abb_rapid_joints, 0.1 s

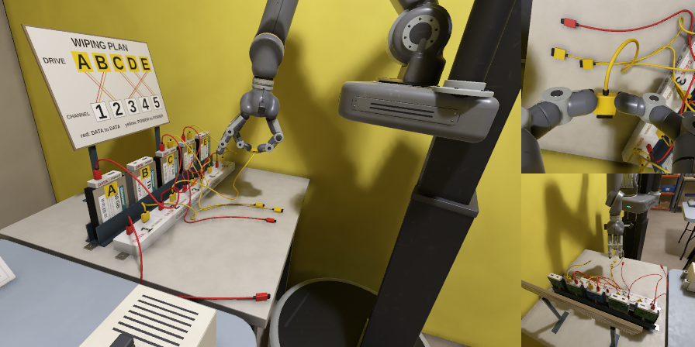R joints -16 28 9 138 -13 12 -6, 389 157 215, 4 6 -100, 80 59 7, 16, tips 0 -23 159, 30 96 176, 0 16 161, -30 98 175. Torso joints 863. Base. Camera -54 755 454, 52 -76 -39, -80 -59 8
MoveAbsJ [-15.5,28.1,8.7,138.4,-13.1,12.1,-6.5], vmax, fine, tool0;
g_MoveTo 15.8;
Set_thumb [0.0,-22.8,158.5];
Set_index [30.3,96.1,175.6];
Set_middle [0.0,16.3,160.7];
Set_ring [-30.3,97.8,174.6];
Set_torso [863.3];
Set_base [0.0,0.0,0.0];

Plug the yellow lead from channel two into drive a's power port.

MoveAbsJ [-9.5,28.2,19.6,132.8,-18.4,21.3,-20.7], vmax, fine, tool0;
g_MoveTo 1.3;
Set_thumb [0.0,-9.9,151.4];
Set_index [30.3,94.8,175.7];
Set_middle [0.0,-2.7,149.7];
Set_ring [-30.3,94.8,176.6];
Set_base [-0.1,0.0,0.0];
